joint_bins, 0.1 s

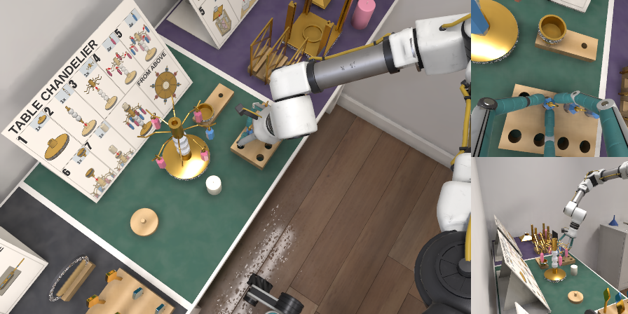R joints 57 81 -93 108 -133 45 -24, 436 -440 48, 39 -11 -91, -30 -95 -1, 17, tips 0 -15 199, 13 7 200, -13 8 199. Torso joints 496. Base. Camera 227 -51 1078, 19 -28 -94, -84 -54 -1

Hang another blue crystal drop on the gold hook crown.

128 128 128 128 128 128 128 1 128 126 128 130 129 127 126 129 128 128 128 128 128
